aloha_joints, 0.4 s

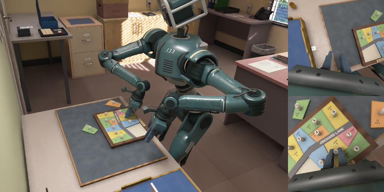R joints 76 12 -113 123 -130 97 144, 307 -47 49, 37 -19 -91, -45 -89 1, 14. L joints 98 93 -110 136 -108 58 20, 360 305 157, 38 -20 -90, -46 -89 0, 24. Torso joints 370. Base. Camera 787 1065 838, -41 -78 -48, -89 45 4
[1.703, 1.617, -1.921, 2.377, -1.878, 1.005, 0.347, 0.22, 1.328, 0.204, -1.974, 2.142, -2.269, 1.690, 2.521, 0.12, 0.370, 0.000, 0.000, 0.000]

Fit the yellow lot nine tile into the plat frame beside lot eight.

[1.703, 1.617, -1.921, 2.377, -1.878, 1.005, 0.347, 0.22, 1.327, 0.205, -1.978, 2.145, -2.278, 1.689, 2.524, 0.21, 0.370, 0.000, 0.000, 0.000]
